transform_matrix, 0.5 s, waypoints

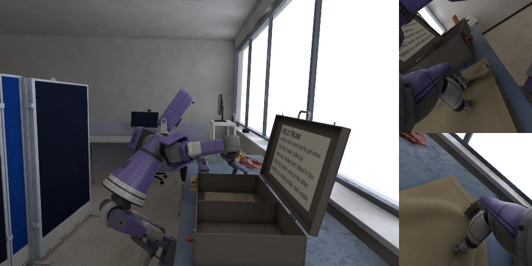R 561 -231 19, 0 0 -100, 91 -41 0, 79, tips 15 0 124, 21 94 126, 4 94 126, -13 95 121. L 343 -115 20, -3 -10 -99, 33 94 -11, 31, tips 15 -24 124, 21 -70 125, 4 -70 125, -13 -70 122. Base. Camera -634 -1438 543, 58 81 -12, 82 -58 3
right matrix: 0.407 0.913 -0.001 0.561 0.913 -0.407 0.004 -0.231 0.003 -0.003 -1.000 0.019; gripper: 0.079; thumb: 0.015 0.000 0.124; index: 0.021 0.094 0.126; middle: 0.004 0.094 0.126; ring: -0.013 0.095 0.121
left matrix: -0.944 0.328 -0.033 0.343 0.330 0.939 -0.102 -0.115 -0.003 -0.108 -0.994 0.020; gripper: 0.031; thumb: 0.015 -0.024 0.124; index: 0.021 -0.070 0.125; middle: 0.004 -0.070 0.125; ring: -0.013 -0.070 0.122
base: 0.000 0.000 0.000

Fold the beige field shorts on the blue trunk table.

right matrix: 0.407 0.914 -0.004 0.561 0.914 -0.407 0.005 -0.231 0.003 -0.006 -1.000 0.018; middle: 0.004 0.095 0.125; ring: -0.013 0.094 0.121
left matrix: -0.944 0.328 -0.031 0.340 0.330 0.940 -0.083 -0.121 0.002 -0.088 -0.996 0.019; gripper: 0.045; thumb: 0.015 -0.014 0.124; index: 0.021 -0.077 0.125; middle: 0.004 -0.077 0.125; ring: -0.013 -0.077 0.122
